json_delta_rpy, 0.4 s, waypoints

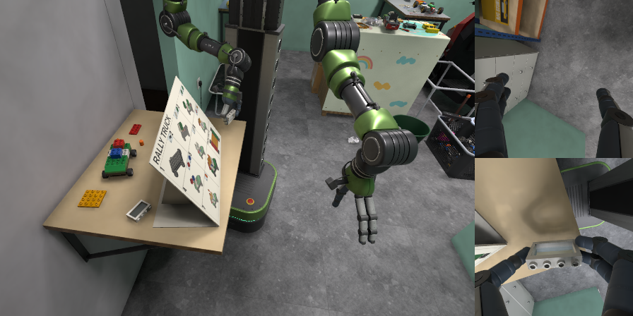R 226 20 40, 1 0 -100, -99 11 -1, 59, tips 0 -39 137, 12 37 138, -12 37 138. L 617 500 105, 31 16 -94, -83 -43 -34, 126, tips 0 75 145, 12 -74 147, -12 -74 147. Base. Camera 1073 328 662, -69 -22 -69, -34 94 4

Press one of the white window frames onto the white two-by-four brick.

{"right": {"position": {"x": 68.8, "y": -149.3, "z": 37.8}, "rotation": {"roll": 2.8, "pitch": -0.4, "yaw": -19.1}, "grip": 0.35, "thumb": {"thumb_x": 0.0, "thumb_y": 4.2, "thumb_z": -0.2}, "index": {"index_x": 0.0, "index_y": -3.8, "index_z": -0.6}, "middle": {"middle_x": 0.0, "middle_y": -3.3, "middle_z": -0.5}}, "left": {"position": {"x": -0.1, "y": -0.9, "z": 0.5}}, "base": {"forward": 0.0, "left": 0.1, "turn_left": 0.0}}
